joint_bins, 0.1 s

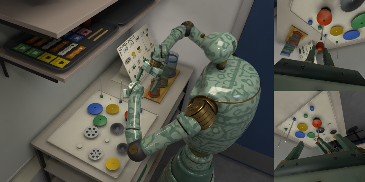R joints 104 32 -98 119 104 -65 36, 409 -3 257, 17 46 -87, -95 32 -1, 110. L joints 48 38 -45 123 86 -92 34, 451 78 207, 35 -54 -76, 84 54 0, 25. Torso joints 392. Base. Camera 5 1010 1165, 30 -68 -66, -89 -46 6

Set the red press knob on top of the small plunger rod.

128 128 128 128 128 128 128 255 124 127 130 128 126 127 126 45 128 128 128 128
